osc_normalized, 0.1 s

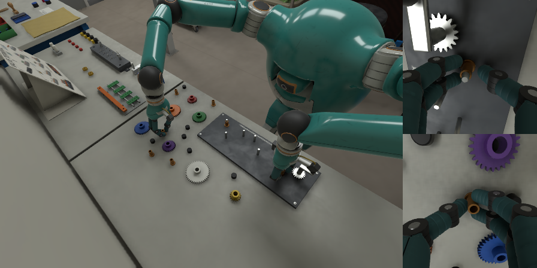R 592 -220 23, 10 2 -100, 99 11 10, 2, tips 0 -10 146, 12 10 147, -12 8 147. L 408 189 33, -10 4 -99, 99 11 -9, 17, tips 0 18 146, 12 -16 147, -12 -16 147. Base. Camera 743 302 639, -32 -52 -79, -77 62 -10

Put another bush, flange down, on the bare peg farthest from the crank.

[-0.007, 0.005, 0.056, 0.000, 0.000, 0.000, 1.00, 0.000, 0.000, 0.000, 0.000, 0.000, 0.000, 0.000, 0.000, 0.000, 0.000, 0.000, 0.050, 0.000, 0.000, 0.000, 0.73, 0.000, 0.000, 0.000, 0.000, 0.000, 0.000, 0.000, 0.000, 0.000, 0.000, 0.000, 0.000]
